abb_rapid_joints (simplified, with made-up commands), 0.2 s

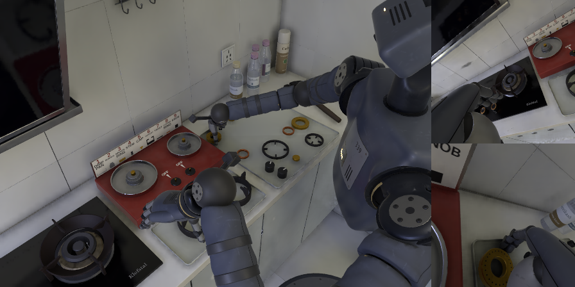R joints 15 49 -26 78 14 -77 94, 483 -544 20, 0 -1 -100, 22 -98 1, 71, tips 14 4 124, 24 89 125, 7 90 125, -10 40 66, -21 39 60. L joints 63 46 -46 123 61 -91 38, 494 150 365, 0 0 -100, -91 41 0, 96, tips 15 12 123, 21 -106 124, 4 -106 125, -13 -107 122, -28 -104 102. Torso joints 804. Base. Camera 357 603 1026, 8 -73 -67, -100 -8 -3
T_ROB_R: MoveAbsJ [15.5,48.9,-26.5,77.9,13.7,-77.4,93.6], v10, fine, tool0;
T_ROB_R: g_MoveTo 70.6;
T_ROB_R: Set_thumb [14.5,3.9,124.3];
T_ROB_R: Set_index [23.7,89.3,125.4];
T_ROB_R: Set_middle [6.5,89.5,125.3];
T_ROB_R: Set_ring [-10.1,40.2,66.0];
T_ROB_R: Set_little [-21.1,39.4,59.7];
T_ROB_L: MoveAbsJ [62.8,45.9,-45.8,123.5,61.0,-91.5,38.1], v10, fine, tool0;
T_ROB_L: g_MoveTo 96.0;
T_ROB_L: Set_thumb [15.1,12.0,123.1];
T_ROB_L: Set_index [21.1,-105.7,124.2];
T_ROB_L: Set_middle [4.0,-106.2,125.3];
T_ROB_L: Set_ring [-12.5,-106.9,121.5];
T_ROB_L: Set_little [-28.1,-104.4,102.2];
Set_torso [803.6];
Set_base [0.0,0.0,0.0];

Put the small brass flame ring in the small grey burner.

T_ROB_R: MoveAbsJ [15.5,48.9,-26.5,77.9,13.6,-77.3,93.6], v10, fine, tool0;
T_ROB_R: g_MoveTo 64.8;
T_ROB_R: Set_thumb [15.5,8.9,124.3];
T_ROB_R: Set_index [23.7,84.3,125.4];
T_ROB_R: Set_middle [6.5,84.5,125.3];
T_ROB_R: Set_ring [-10.1,40.1,65.6];
T_ROB_R: Set_little [-20.7,39.4,59.9];
